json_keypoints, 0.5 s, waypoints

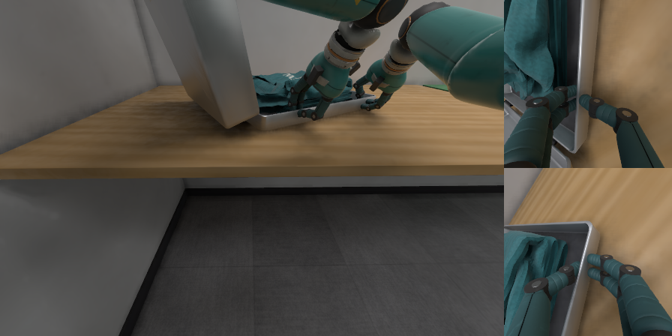R 809 -256 30, 69 -5 -72, -51 -74 -44, 5, tips 0 -16 144, 12 6 146, -12 6 146. L 646 -49 31, 47 26 -84, -66 -53 -53, 0, tips 0 -4 139, 12 -19 148, -12 -18 148. Base. Head 8 34. Camera 188 12 171, 82 12 -56, 14 -99 0
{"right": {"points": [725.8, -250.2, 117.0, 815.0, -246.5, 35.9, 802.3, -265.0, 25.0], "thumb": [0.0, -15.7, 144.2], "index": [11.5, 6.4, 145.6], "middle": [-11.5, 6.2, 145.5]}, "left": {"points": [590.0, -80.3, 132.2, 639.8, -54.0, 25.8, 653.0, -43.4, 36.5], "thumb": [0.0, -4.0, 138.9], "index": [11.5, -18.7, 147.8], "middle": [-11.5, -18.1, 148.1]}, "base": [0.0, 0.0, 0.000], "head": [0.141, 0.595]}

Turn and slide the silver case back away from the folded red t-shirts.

{"right": {"points": [729.3, -243.1, 112.6, 818.8, -236.8, 32.3, 809.2, -251.7, 22.9], "thumb": [0.0, 10.9, 128.9], "index": [11.5, -17.5, 132.7], "middle": [-11.5, -17.1, 132.8]}, "left": {"points": [586.6, -80.6, 131.9, 636.0, -54.0, 25.3, 649.3, -43.3, 36.0], "thumb": [0.0, -18.3, 128.8], "index": [11.5, 8.2, 135.2], "middle": [-11.5, 9.6, 134.6]}, "base": [0.9, -11.7, 0.023], "head": [0.143, 0.595]}
